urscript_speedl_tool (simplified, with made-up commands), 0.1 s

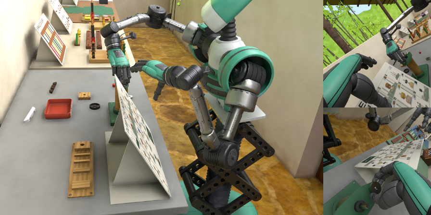R -130 523 1228, 1 100 0, 51 0 -86, 23, tips 13 27 124, 23 65 125, 5 66 124, -10 40 58, -21 40 53. L -20 419 982, -40 80 45, 53 60 -59, 96, tips 15 12 123, 21 -106 124, 4 -106 125, -13 -107 122, -28 -104 102. Base. Camera 1536, 3 46 89, 100 -7 0

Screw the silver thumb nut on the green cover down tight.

right: speedl(in_tool([0.000, 0.000, 0.000, -0.01, 0.01, 2.04]), a=5)
right: rq_move(230)
right: set_thumb([0.000, -0.048, 0.016])
right: set_index([0.003, 0.027, 0.010])
right: set_middle([-0.003, 0.021, 0.010])
right: set_ring([0.000, 0.000, 0.000])
right: set_little([0.000, 0.000, 0.000])
left: speedl(in_tool([0.000, 0.000, 0.000, 0.00, 0.00, 0.00]), a=5)
left: rq_move(0)
left: set_thumb([0.000, 0.000, 0.000])
left: set_index([0.000, 0.000, 0.000])
left: set_middle([0.000, 0.000, 0.000])
left: set_ring([0.000, 0.000, 0.000])
left: set_little([0.000, 0.000, 0.000])
set_base([0.000, 0.000, 0.00])
